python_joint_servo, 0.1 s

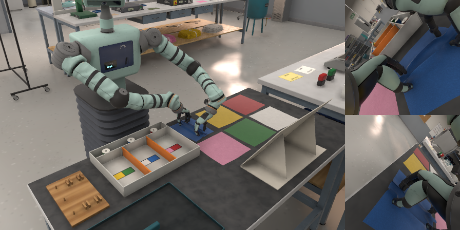R joints 65 -10 -87 62 72 -42 10, 288 259 12, 1 2 -100, 1 100 2, 30, tips 12 16 104, 17 59 105, 4 59 105. L joints 27 48 -33 82 115 -82 -54, 420 260 12, 0 -1 -100, 1 100 -1, 29, tips 12 -16 104, 18 -53 104, 4 -61 105. Torso joints 316. Base. Camera 1306 -686 856, -66 56 -50, 65 76 0
right.servo_j([1.131, -0.175, -1.522, 1.081, 1.253, -0.742, 0.177])
right.gripper.move(0.030)
right.move_thumb(0.012, 0.016, 0.104)
right.move_index(0.017, 0.059, 0.105)
right.move_middle(0.004, 0.059, 0.105)
left.servo_j([0.463, 0.845, -0.581, 1.429, 2.005, -1.438, -0.944])
left.gripper.move(0.029)
left.move_thumb(0.012, -0.016, 0.104)
left.move_index(0.018, -0.053, 0.104)
left.move_middle(0.004, -0.061, 0.105)
torso.move(0.316)
base.move(0.000, 0.000, 0.000)

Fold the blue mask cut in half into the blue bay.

right.servo_j([1.126, -0.173, -1.522, 1.082, 1.246, -0.732, 0.174])
right.gripper.move(0.003)
right.move_thumb(0.014, 0.037, 0.099)
right.move_index(0.017, 0.051, 0.103)
right.move_middle(0.004, 0.053, 0.103)
left.servo_j([0.461, 0.839, -0.579, 1.421, 2.009, -1.436, -0.954])
left.gripper.move(0.002)
left.move_thumb(0.014, -0.037, 0.099)
left.move_index(0.017, -0.044, 0.101)
left.move_middle(0.004, -0.054, 0.103)
